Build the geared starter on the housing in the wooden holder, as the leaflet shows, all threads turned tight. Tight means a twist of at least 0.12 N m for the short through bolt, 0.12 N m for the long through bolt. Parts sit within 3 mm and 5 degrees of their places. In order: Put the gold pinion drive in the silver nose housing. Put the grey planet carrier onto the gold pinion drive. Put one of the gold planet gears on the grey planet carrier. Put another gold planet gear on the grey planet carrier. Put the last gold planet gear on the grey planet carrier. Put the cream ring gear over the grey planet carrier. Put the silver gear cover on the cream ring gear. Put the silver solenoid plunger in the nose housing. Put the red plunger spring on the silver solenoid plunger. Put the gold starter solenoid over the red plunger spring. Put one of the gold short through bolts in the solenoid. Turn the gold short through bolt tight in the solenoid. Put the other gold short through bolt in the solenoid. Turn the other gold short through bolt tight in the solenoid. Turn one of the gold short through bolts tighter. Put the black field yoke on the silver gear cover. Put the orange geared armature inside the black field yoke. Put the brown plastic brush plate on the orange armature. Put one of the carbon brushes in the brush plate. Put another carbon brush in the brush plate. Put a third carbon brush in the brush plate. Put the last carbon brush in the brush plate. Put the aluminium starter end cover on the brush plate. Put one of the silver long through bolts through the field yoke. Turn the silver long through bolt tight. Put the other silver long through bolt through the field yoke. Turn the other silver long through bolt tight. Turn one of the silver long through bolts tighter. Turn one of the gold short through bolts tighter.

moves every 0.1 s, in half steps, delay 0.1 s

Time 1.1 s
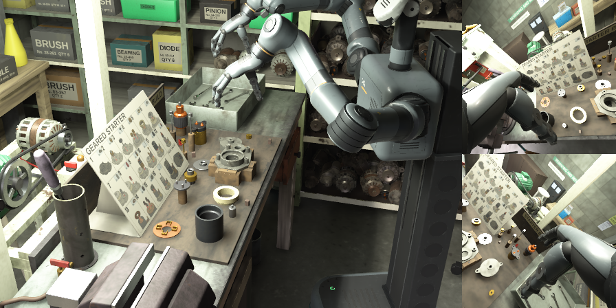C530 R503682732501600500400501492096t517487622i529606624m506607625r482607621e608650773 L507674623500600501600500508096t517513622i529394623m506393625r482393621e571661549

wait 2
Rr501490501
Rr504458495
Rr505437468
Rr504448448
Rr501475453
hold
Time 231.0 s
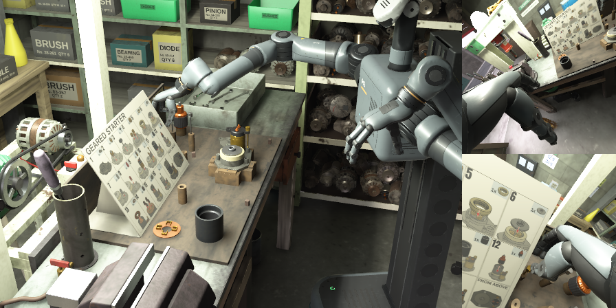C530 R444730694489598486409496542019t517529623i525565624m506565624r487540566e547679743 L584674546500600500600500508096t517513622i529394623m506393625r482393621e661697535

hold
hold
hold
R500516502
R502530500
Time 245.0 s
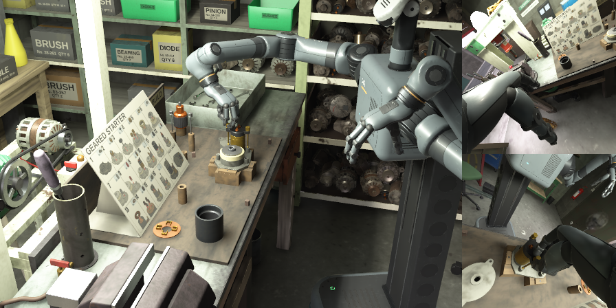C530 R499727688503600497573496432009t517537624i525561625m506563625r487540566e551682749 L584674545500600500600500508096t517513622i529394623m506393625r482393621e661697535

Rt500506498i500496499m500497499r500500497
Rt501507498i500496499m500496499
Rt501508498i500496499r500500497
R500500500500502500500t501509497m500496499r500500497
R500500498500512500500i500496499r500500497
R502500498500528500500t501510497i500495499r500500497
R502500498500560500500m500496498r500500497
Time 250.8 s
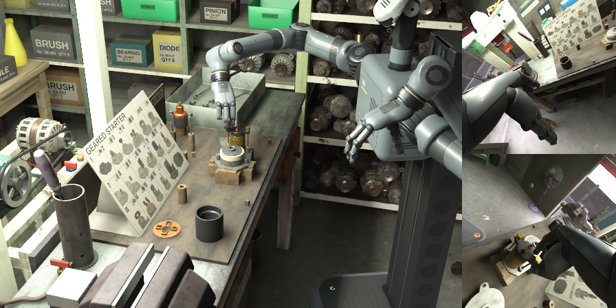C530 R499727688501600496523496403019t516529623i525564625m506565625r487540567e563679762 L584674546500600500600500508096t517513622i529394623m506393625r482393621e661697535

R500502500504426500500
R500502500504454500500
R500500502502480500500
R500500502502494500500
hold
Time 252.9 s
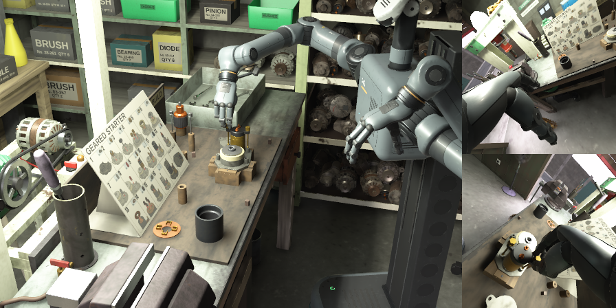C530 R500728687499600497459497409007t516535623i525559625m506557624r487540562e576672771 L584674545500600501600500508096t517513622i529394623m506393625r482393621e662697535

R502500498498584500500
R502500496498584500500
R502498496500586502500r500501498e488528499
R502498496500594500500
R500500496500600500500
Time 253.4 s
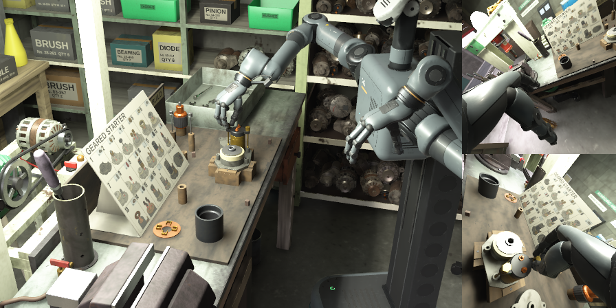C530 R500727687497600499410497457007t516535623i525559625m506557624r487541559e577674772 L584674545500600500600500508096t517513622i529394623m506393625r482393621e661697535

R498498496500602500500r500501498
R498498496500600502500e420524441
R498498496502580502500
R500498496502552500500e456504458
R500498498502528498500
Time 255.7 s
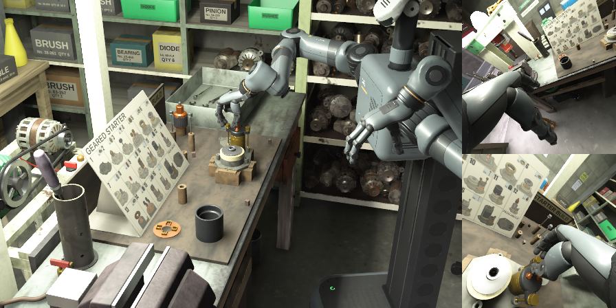C530 R499727686497600503413496550020t516529623i525565625m506565625r487540566e558681757 L584674545500600501600500508096t517513622i529394623m506393625r482393621e662697535

R502500502500442500500
R502500504498414500500
R502498504498400500500e580464557
R502498504498398500500
R500498504498402502500
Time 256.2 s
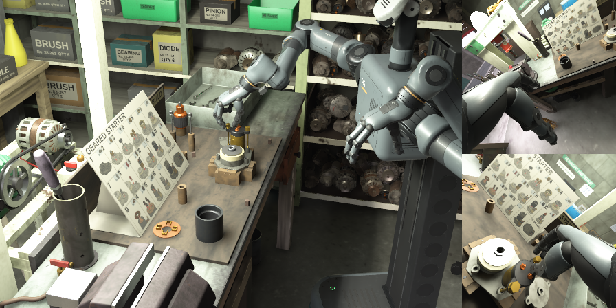C530 R500727687497600500401497485020t516529623i525565625m506565625r487540566e571677768 L584674546500600501600500508096t517513622i529394623m506393625r482393621e661697535

R498498504498408502500
R498498504500412500500
R496500502500416500500
R496498502498416500500
R498500502500414500500
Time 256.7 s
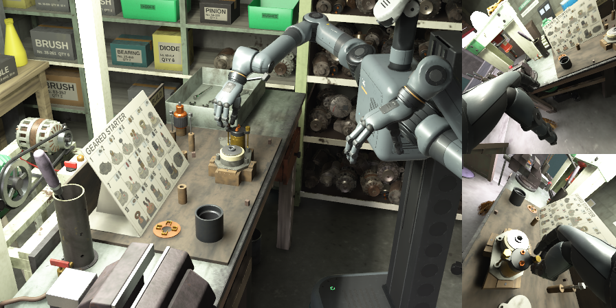C530 R500728687498600497444497417020t516529623i525565625m506565625r487540566e578672772 L584674545500600500600500508096t517513622i529394623m506393625r482393621e661697535

R498498500500412500500
R498500500500406498500
R498500500500398498500
R498502500502396498500
R498502500502398500500
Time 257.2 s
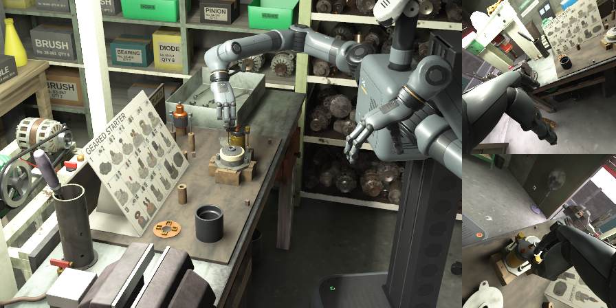C530 R499727688501600496527496404020t516529623i525565625m506565625r487540566e564680763 L584674546500600500600500508096t517513622i529394623m506393625r482393621e661697535

R498500500502418500500e444512435
R498500500502444500500
R500500502504470500500
hold
hold
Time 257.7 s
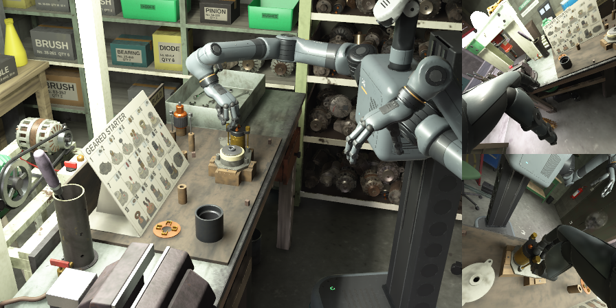C530 R499727688503600497573496432020t516529623i525565625m506565625r487540566e551683749 L584674545500600500600500508096t517513622i529394623m506393625r482393621e661697535

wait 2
Rt500501501i500497500m500497500
Rt500504501i499494500m500495500
Rt500505500i499494500m500495500
R500500500500502500500t500506500i499494500m500494500
R500500500500512500500t500506499i500498499m500500499
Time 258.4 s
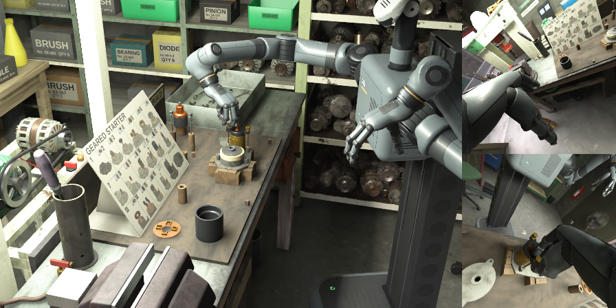C530 R499727688503600498573496432013t516532624i525560625m506561625r487540566e551683749 L584674545500600501600500508096t517513622i529394623m506393625r482393621e661697535

R500500502500528500500t500505500i500499499
R502500502498560500500t501504499i500496499m500496499
R502500500498590500500t501507497i499492498m500492498r500501498e563480570
R504500500498604500500t501508497r500500497
R504500500498604502500t501509496i499492497
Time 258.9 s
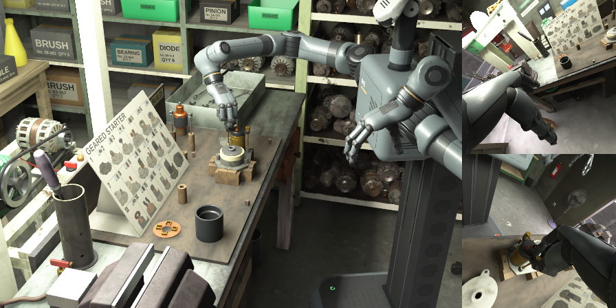C530 R499727688502600497538496408007t516536624i525559625m506559625r487540566e559682758 L584674545500600501600500508096t517513622i529394623m506393625r482393621e661697535

R502500500500602502500t502511496m500494497r500500497
R500500500500596500500t503512496m500493497r500500497
R500498500498590500500
R500498500498586502500i499492498r500500497
R502498498500584502500
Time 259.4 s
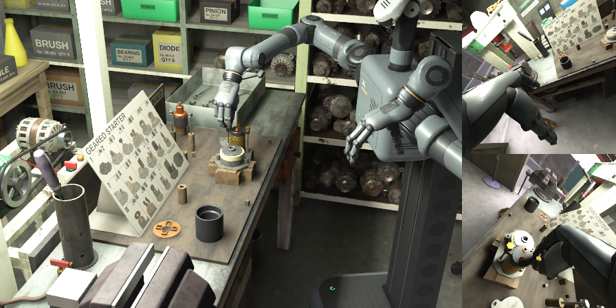C530 R500728687499600497451497413006t516536623i524557625m506558625r487540561e576673771 L584674545500600501600500508096t517513622i529394623m506393625r482393621e661697535

R502498498500584502500
R500500498498588502500r500501498
R500500496498594500500
R498498496500602500500
R498498496502608500500r500501499
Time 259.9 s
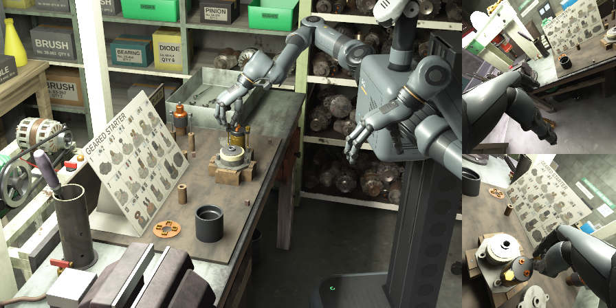C530 R500727687497600498403496475005t516536623i524557625m506558625r487541558e575676771 L584674545500600500600500508096t517513622i529394623m506393625r482393621e661697535

R498500496502608500500
R498498498502588500500e426518435
R500498498502562500500
R500498498502536500500
hold
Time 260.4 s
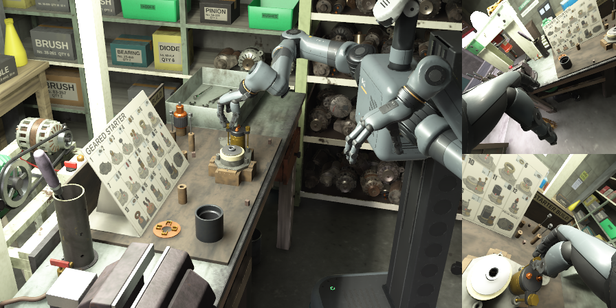C530 R499727686497600501417496555005t516536623i524557625m506558625r487542557e557683757 L584674545500600500600500508096t517513622i529394623m506393625r482393621e661697535

R500498500502502500500i499493497m500495497r500501499
Rt502508498i500495498m500496498
Rt502507498
Rt501503499i500498499m500498499
Rt500501500i500500501m500500501r500499501
Rt500499500i500501500m500501500
Rt500499500i500502500m500502500
Rt500498499i500502499m500502499
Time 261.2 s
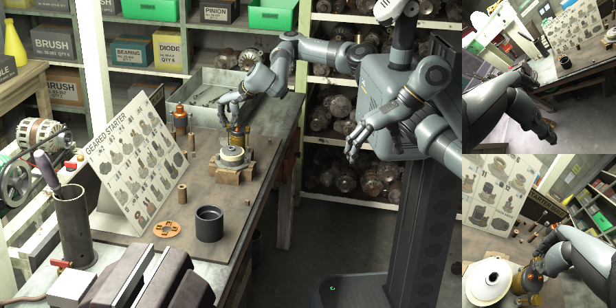C530 R499727686497600503420496560008t516534624i524558626m506559625r487542557e556683755 L584674545500600500600500508096t517513622i529394623m506393625r482393621e661697535

Rt500496500i500504500m500504500
Rt501495500i501508499m500505499r500499504
Ri501505500r500498506
Rt501498500m500502500r500498506
Rr500499506
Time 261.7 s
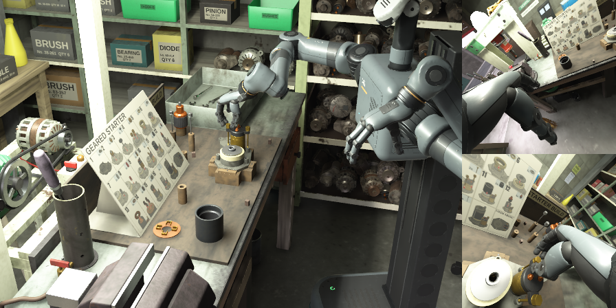C530 R499727686497600503420496560020t516529623i525565624m506565624r487541560e556683755 L584674545500600500600500508096t517513622i529394623m506393625r482393621e661697535

Rr500500504
Rm500499500
R500500500500492500500
R502500500500480500500
R502500502500450500500
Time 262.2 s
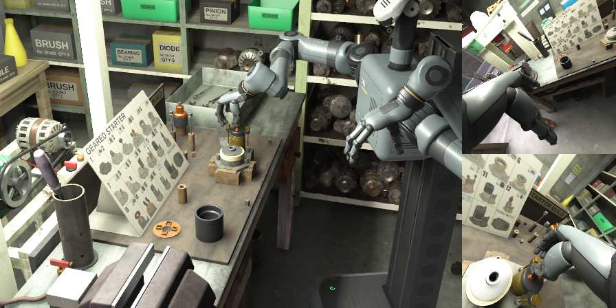C530 R499727686497600503419496558020t517529623i525565625m506565625r487540566e556683755 L584674545500600501600500508096t517513622i529394623m506393625r482393621e661697535

R502500504500418500500
R502500504500398500500
R502498504500392500500e584458560
R502498504498396500500
R500498502498402500500
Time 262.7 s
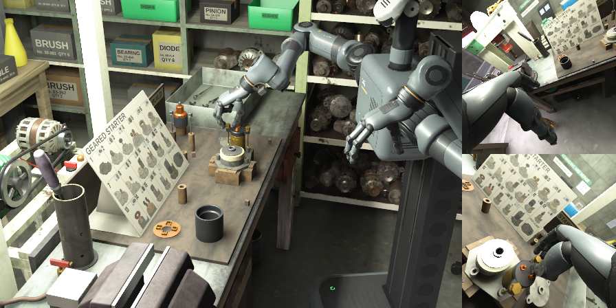C530 R500728687497600501401497489020t517529623i525565625m506564625r487540566e572677769 L584674546500600501600500508096t517513622i529394623m506393625r482393621e661697535

R498500504498408500500
R496498504498414500500
R496498504498418500500
R498498502500416500500
R498498500500412500500
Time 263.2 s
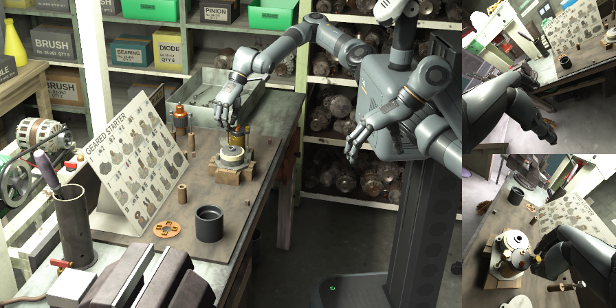C530 R500728688498600497442497419020t517529623i525565625m506564625r487540566e578672772 L584674545500600500600500508096t517513622i529394623m506393625r482393621e661697535

R498498498500408500500
R498500500500400500500
R496500500500394498500
R496500500500392498500
R498502500502404500500
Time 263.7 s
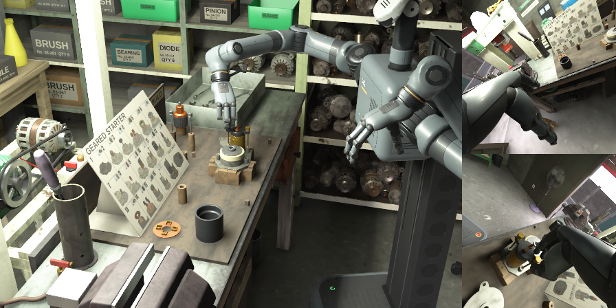C530 R499727688501600496525496403020t517529623i525565625m506564625r487540566e562681761 L584674546500600500600500508096t517513622i529394623m506393625r482393621e661697535

R498502500504428500500
R500500502504456500500
R500500502502482500500
R500500502502496500500
R500500502e500492500
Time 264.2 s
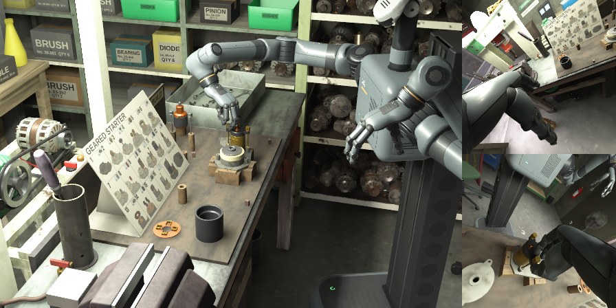C530 R499727688503600497573496432020t517529623i525565625m506564625r487540566e551685749 L584674545500600501600500508096t517513622i529394623m506393625r482393621e661697535

hold
hold
hold
Rt500504500i499494500m500495500
R500502502
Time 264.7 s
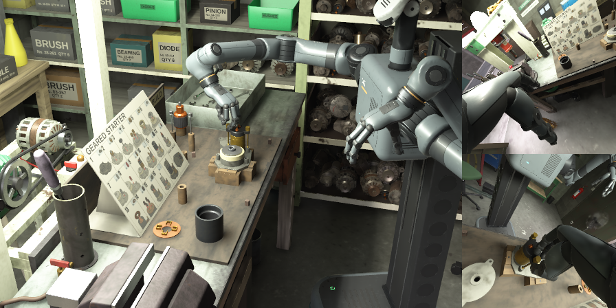C530 R499727688503600498573496432019t517529623i525564625m506564625r487540566e551684749 L584674545500600500600500508096t517513622i529394623m506393625r482393621e661697535

Ri499494500m500495500
R500500500500502500500t500503501i500498500m500499500
R500500500500512500500t500503500i500499499
R500500502500528500500t500504500
R500498500500558500500t500505500
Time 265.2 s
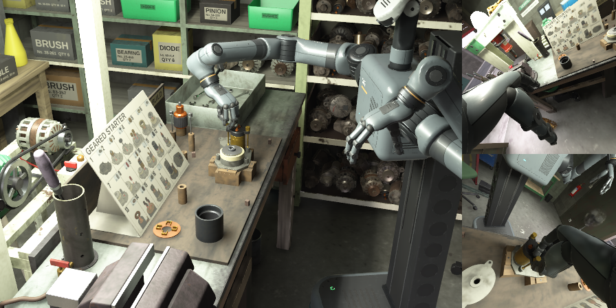C530 R499728688503600498568496427010t517534624i525560625m506560625r487540566e551684749 L584674545500600501600500508096t517513622i529394623m506393625r482393621e661697535

R502498500498586500500t500503500e559484569
R504498500498600502500t500504499i500496499m500497499
R506500499498602500500t501509497i499494499m500495498r500500498
R504500498498600500500t502512495i499492498m500493497r500500497
R502500498500598500500m500493497
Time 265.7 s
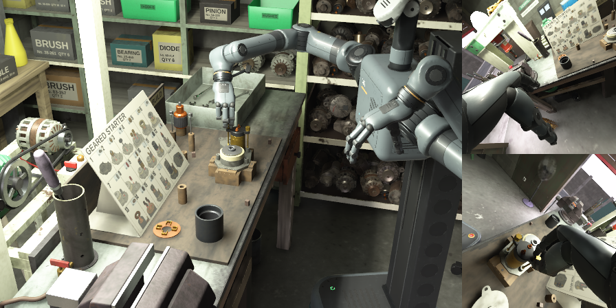C530 R500728688500600497493497400007t516537624i525559625m506560625r487540565e567679765 L584674546500600501600500508096t517513622i529394623m506393625r482393621e661697535

R502500498500592502500t502512496i499493498m500492497r500500497
R502498498498586502500r500500497
R500498498498584500500
R500500496498584500500r500500497
R500500496498586500500e486526495
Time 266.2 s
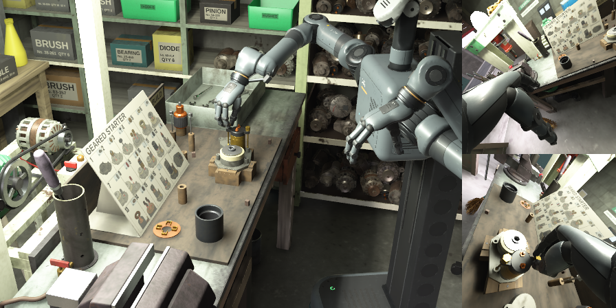C530 R500728687498600498423497437006t516536623i524558625m506558624r487540561e578673772 L584674545500600500600500508096t517513622i529394623m506393625r482393621e661697535

R500500496498594500500
R498500496500602500500t503513496r500501498
R498498496502604500500
R498498496502600500500e422524439
R498498496502578502500r500501499
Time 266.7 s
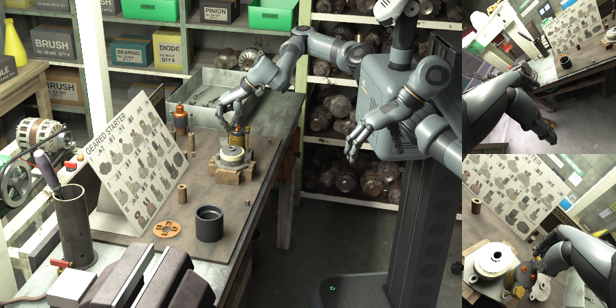C530 R500727686497600500402497520006t516537623i524558625m506558625r487541558e568682766 L584674546500600500600500508096t517513622i529394623m506393625r482393621e661697535

R498498498502552500500
R498498498502528500500
hold
hold
Rt503510497i500496498m500495498r500501499
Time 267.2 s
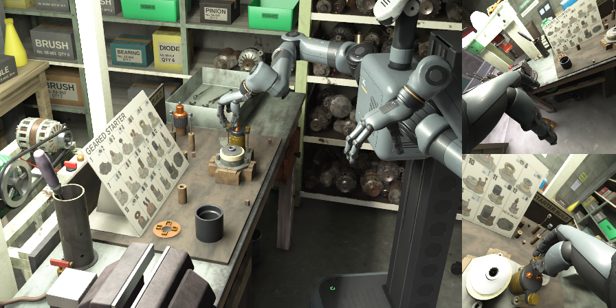C530 R499727686496600502414495551006t516536623i524558625m506558625r487542557e558685757 L584674546500600500600500508096t517513622i529394623m506393625r482393621e662697536

Rt501503499i500499499m500498499r500501500
Rt500499500i500501500m500501500r500499500
Rt500499500i500501500m500501500r500499501
Rt500498500i500502500m500502500
R500500500t500498500i500503500m500502500
Rt500495499i501505500m500505499r500500501
Rt501495500m500505499r500499505
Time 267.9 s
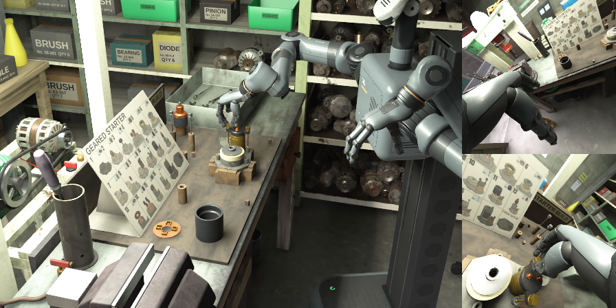C530 R499727686496600503414495551011t516533624i525560624m506561625r487542557e557685757 L584674545500600500600500508096t517513622i529394623m506393625r482393621e662697536

Rt501497500m500503500r500498506
Rr500499506
Rm500499500r500500505
Rm500499500
R500500500500498500500
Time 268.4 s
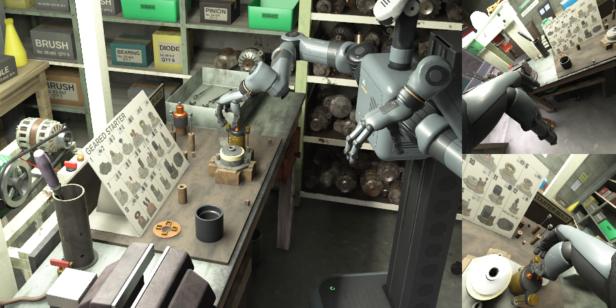C530 R499727686496600503414495551020t517529623i525564624m506565625r487540565e557685757 L584674545500600500600500508096t517513622i529394623m506393625r482393621e662697536

R500500500500488500500
R502500502500474500500
R502500502498442498500e546476544 Le502500500
R502500504500414498500
R505498506500400500500
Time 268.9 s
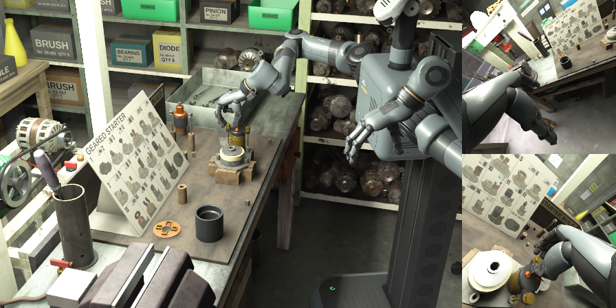C530 R499728686497600501403497522019t517529623i525564624m506565625r487540566e566681765 L584674545500600501600500508096t517513622i529394623m506393625r482393621e662697536

R502498504498398500500
R500500504498402500500
R498498502498406502500
R498498502498412500500
R496498504498416500500
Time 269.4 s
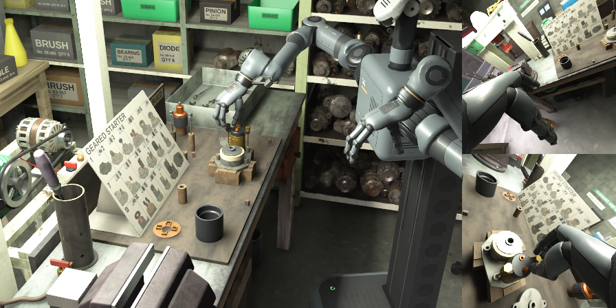C530 R500728687497600499417497444019t517529623i525564624m506565625r487540566e578675772 L584674545500600501600500508096t517513622i529394623m506393625r482393621e662697536

R496500504500416500500
R498498500500412500500e462512479
R498500498500408500500
R498498498500402500500
R498500500500398498500
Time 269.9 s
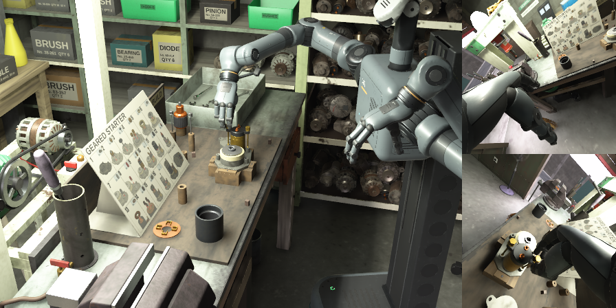C530 R499727688499600497482496402019t517529623i525564624m506565625r487540566e571676768 L584674545500600500600500508096t517513622i529394623m506393625r482393621e662697535

R498502502500396498500
R498502502502400500500e424520421
R498502500502420500500
R500500500504446500500
R500500502504472500500
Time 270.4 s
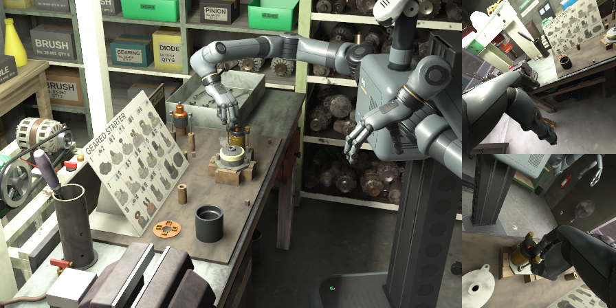C530 R499727688503600496564495423019t517529623i525564624m506565625r487540566e553684752 L584674545500600500600500508096t517513622i529394623m506393625r482393621e662697535

hold
hold
hold
hold
Rt500502500i500498500m500497500
R502502502t500505500i500496500m500495500
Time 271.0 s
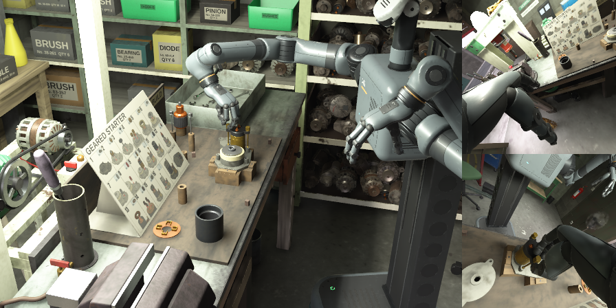C530 R499727688503600498573496432019t517529623i525564624m506565625r487540566e551684749 L584674545500600500600500508096t517513622i529394623m506393625r482393621e662697536

Rm500495500
R500500500500502500500t500504500i500496500m500495500
R500500500500512500500t500504500i500496500m500500499
R500500500500528500500t500504500i500501500m500501499
R500500500500560500500t500501499i500499499m500498499e539490551
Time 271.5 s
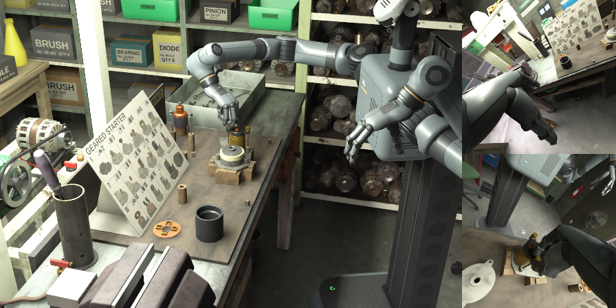C530 R499728688503600498570496429010t517534624i525560625m506560625r487540566e552684750 L584674545500600501600500508096t517513622i529394623m506393625r482393621e662697536

R502500500498590500500t501506498i500496499m500495499r500500499
R504498500498604500500t501508497i499493498m500493498r500500497
R506498499498606500500t502510497e581464569
R504498500498600502500t502511497i499493498m500494498r500500497
R504500500500596502500t503512496r500500497
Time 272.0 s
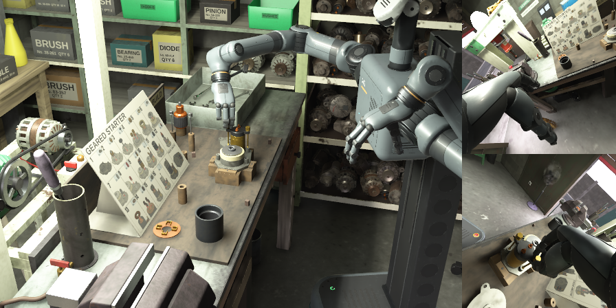C530 R499728688501600497500497400008t516535623i525560625m506558624r487541564e567679766 L584674546500600501600500508096t517513622i529394623m506393625r482393621e662697536

R504500500500590500500
R502498498498586500500r500500497
R502500496498584500500
R502498496498586502500r500501497
R502498496500590502500
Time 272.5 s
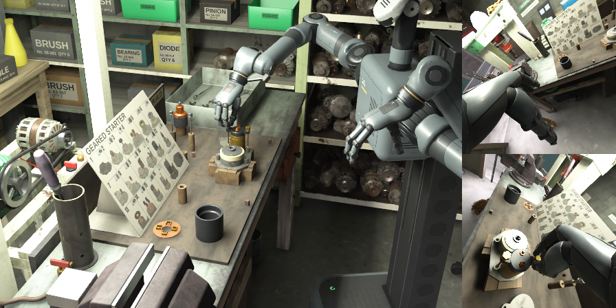C530 R500728687498600498426497432007t517536623i525560625m506558624r487541560e578673772 L584674545500600500600500508096t517513622i529394623m506393625r482393621e662697536

R499498494500598502500
R499498494500604502500r500501498
R497498494500608502500
R495498494502606500500
R495498494502586500500e425524431
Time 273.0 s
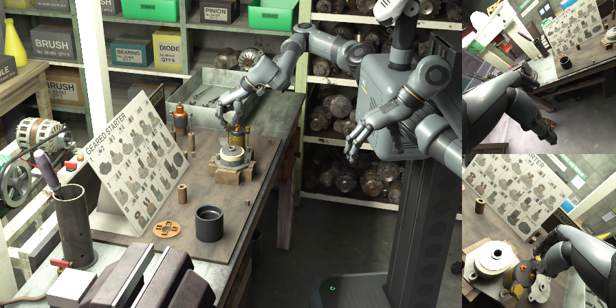C530 R500728687496600500401497517007t517536623i525560625m506558624r487542557e567681765 L584674546500600500600500508096t517513622i529394623m506393625r482393621e662697536

R498498496502560502500
R498498498502532500500
R498498498502512500500
hold
hold
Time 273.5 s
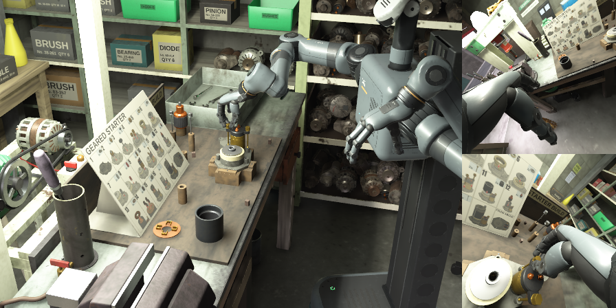C530 R499728686497600502420496560007t516535623i525559625m506557624r486542556e556685755 L584674545500600500600500508096t517513622i529394623m506393625r482393621e662697536

Rt502507498i500496499m500497499
Rt500501500i500499500m500499500
Rt500499500i500501500m500501500
Rt500499500i500502500m500502500
Rt500498500i500502500m500502500
Rt500498500i500503500m500503500
Rt500497500i500504500m500504500
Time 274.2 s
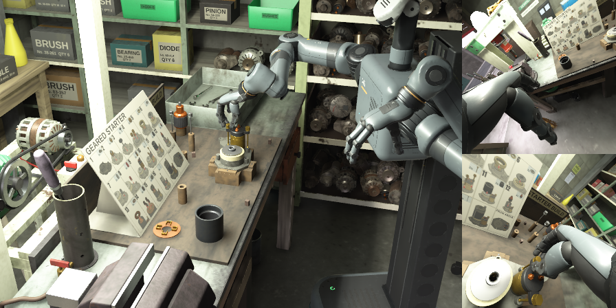C530 R499727686497600503420496560012t516532623i525561625m506560625r486542556e556685755 L584674545500600500600500508096t517513622i529394623m506393625r482393621e662697536

hold
Rm500503500r500499503
Rt501499500r500499505
Rr500499505
Rr500499506
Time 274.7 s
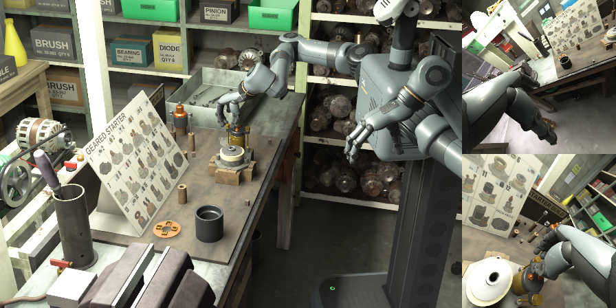C530 R499727686497600503420496560019t516530623i525565625m506565625r487541560e555685755 L584674545500600500600500508096t517513622i529394623m506393625r482393621e662697536

R502500500500496500500r500499505
R502500500500486500500t500499500r500499504
R500500502500464500500
R500500502500430500500r500500501
R504500504500404500500e577470571
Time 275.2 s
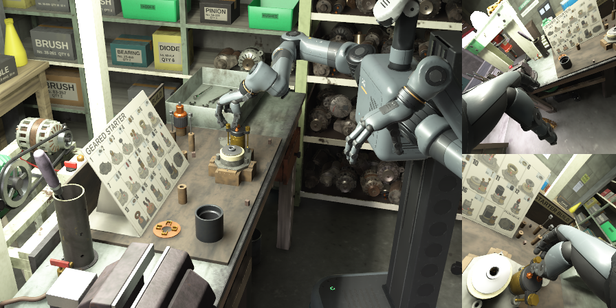C530 R499728686497600502410496543020t517529623i525565625m506565625r487540566e558684757 L584674545500600501600500508096t517513622i529394623m506393625r482393621e662697536

R505498506500394500500 Le496502498
R503498506498396500500e577460549
R500500504498400500500
R498498502498404500500
R498500504498410500500
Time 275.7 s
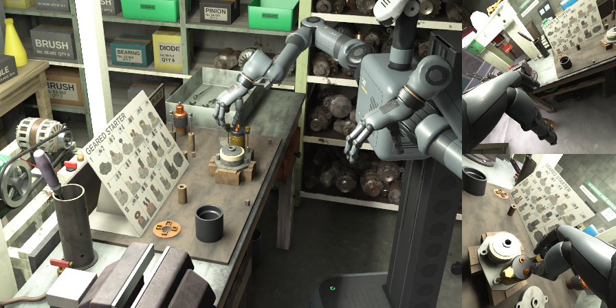C530 R500728687497600499412497453020t517529623i525565625m506565625r487540566e577676771 L584674545500600501600500508096t517513622i529394623m506393625r482393621e661697535

R496498504498416500500
R496498502500418500500
R498500500500414500500
R498500500500410500500
R498500500500402500500
